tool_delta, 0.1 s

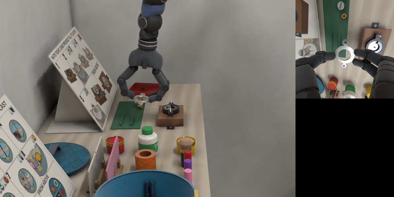R -47 572 1508, -15 99 4, 99 15 -7, 47, tips 0 -36 160, 15 33 160, -15 33 160. Base. Camera 1459, -2 36 93, 100 5 0

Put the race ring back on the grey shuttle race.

R510543489497499499485t500505498i500495498m500495498 B500500500
